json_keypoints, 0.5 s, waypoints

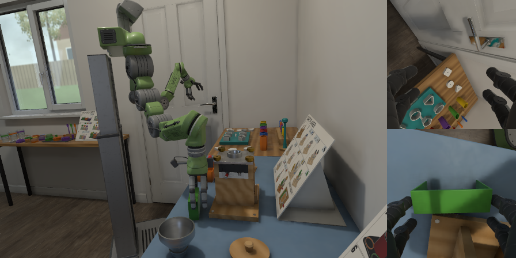R 220 -683 63, 0 1 -100, 30 95 0, 107, tips 18 -62 147, 18 62 146, -18 62 147, -18 -62 147. L 513 429 328, 52 27 -81, 72 38 59, 98, tips 19 57 147, 18 -57 147, -18 -57 147, -18 57 147. Base. Camera 49 -1425 466, 21 95 -21, 97 -24 -8
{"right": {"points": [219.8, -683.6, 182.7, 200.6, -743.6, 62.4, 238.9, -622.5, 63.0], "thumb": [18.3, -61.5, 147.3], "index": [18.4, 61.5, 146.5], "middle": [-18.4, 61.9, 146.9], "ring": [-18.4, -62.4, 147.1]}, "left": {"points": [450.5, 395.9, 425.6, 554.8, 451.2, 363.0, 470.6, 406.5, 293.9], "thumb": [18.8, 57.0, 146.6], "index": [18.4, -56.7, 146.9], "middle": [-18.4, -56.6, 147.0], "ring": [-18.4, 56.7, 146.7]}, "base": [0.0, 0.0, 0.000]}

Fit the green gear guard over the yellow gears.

{"right": {"points": [219.2, -682.4, 178.9, 203.9, -730.5, 58.8, 234.4, -633.9, 59.0], "thumb": [18.3, -30.1, 147.1], "index": [18.4, 9.3, 139.2], "middle": [-18.4, 10.8, 140.3], "ring": [-18.4, -11.4, 140.5]}, "left": {"points": [450.3, 396.3, 425.6, 554.7, 451.7, 363.0, 470.3, 406.8, 293.8], "thumb": [18.8, 57.1, 146.5], "index": [18.4, -57.1, 146.9], "middle": [-18.4, -56.9, 147.0], "ring": [-18.4, 57.0, 146.7]}, "base": [0.1, -0.2, 0.000]}
